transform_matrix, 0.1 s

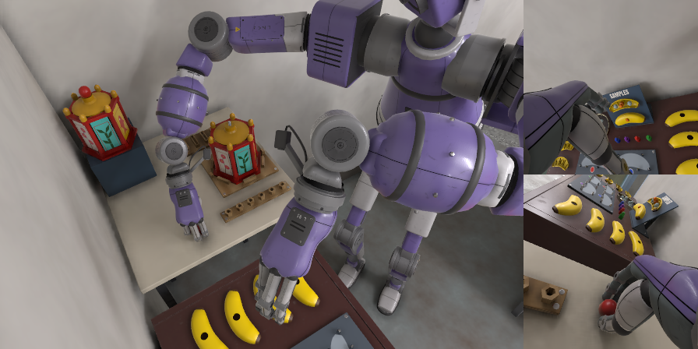R 499 -355 816, 0 0 -100, 64 77 0, 23, tips 15 26 125, 24 63 126, 6 63 126, -10 40 65. L 605 -7 1115, 0 0 -100, -100 0 0, 96, tips 15 12 123, 21 -106 124, 4 -106 125, -13 -107 122. Base. Camera 812 148 1632, -50 -43 -75, -58 81 -8
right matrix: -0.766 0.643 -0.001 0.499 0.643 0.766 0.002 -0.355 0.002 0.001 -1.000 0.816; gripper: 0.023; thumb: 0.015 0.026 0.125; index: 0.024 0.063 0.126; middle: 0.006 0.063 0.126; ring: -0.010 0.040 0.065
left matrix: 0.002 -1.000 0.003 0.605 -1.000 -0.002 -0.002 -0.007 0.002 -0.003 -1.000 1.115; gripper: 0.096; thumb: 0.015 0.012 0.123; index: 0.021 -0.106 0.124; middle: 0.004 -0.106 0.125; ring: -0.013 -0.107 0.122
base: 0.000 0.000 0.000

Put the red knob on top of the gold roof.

right matrix: -0.765 0.644 -0.001 0.498 0.644 0.765 0.002 -0.355 0.002 0.001 -1.000 0.816; gripper: 0.006; thumb: 0.017 0.043 0.121; index: 0.023 0.054 0.124; middle: 0.006 0.058 0.124; ring: -0.010 0.040 0.062
